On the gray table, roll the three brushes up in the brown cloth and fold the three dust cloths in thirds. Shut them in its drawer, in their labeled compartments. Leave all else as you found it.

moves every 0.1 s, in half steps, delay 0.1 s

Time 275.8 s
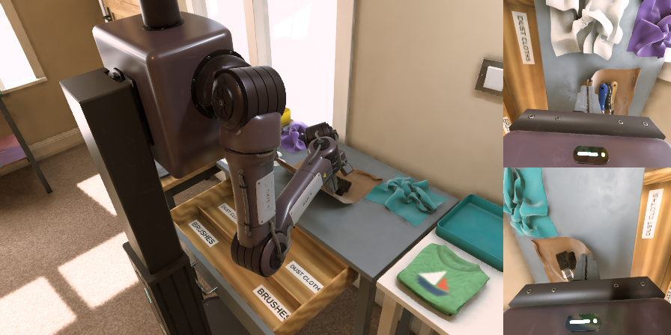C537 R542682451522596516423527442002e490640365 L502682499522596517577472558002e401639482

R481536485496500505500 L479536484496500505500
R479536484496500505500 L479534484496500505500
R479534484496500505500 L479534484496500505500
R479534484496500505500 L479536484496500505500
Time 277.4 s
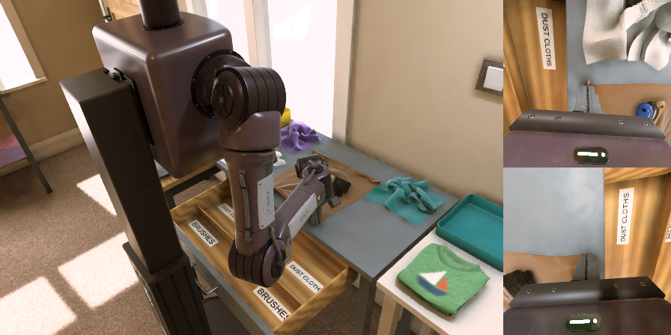C537 R530702442509599506421511440002e489638359 L493703492508599506579490560002e400639477

R498498499
hold
hold
hold
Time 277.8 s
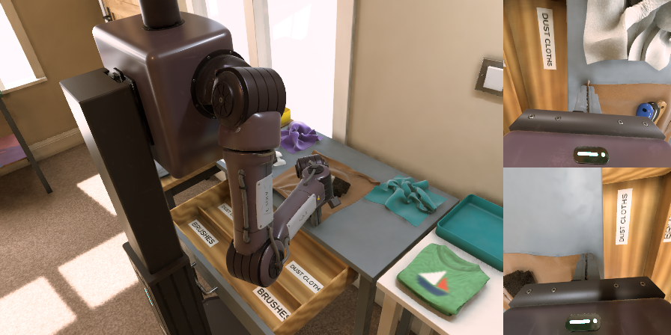C537 R530702441508599506421510440002e488638360 L493703492508599507579490560002e401639477

R498500499500500500515 L498500499500500500515
R498500499500500500514 L498500499500500500514
hold
hold
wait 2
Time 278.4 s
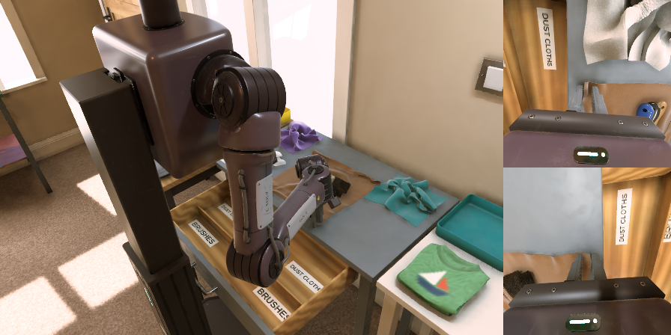C537 R530703441508599506421510440016e488638360 L493703492508599506579490560016e401639477

hold
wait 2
R497480500 L497480500
R499462502 L497460500
R497454500501500498500 L498454499
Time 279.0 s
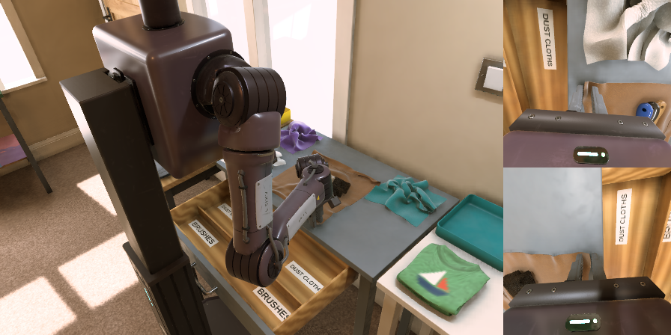C537 R530701442508600506421510440016e486639361 L493701492508599506579490560016e400639476

R498458499 L498458499
R498476499 L500474500
R500492500
hold
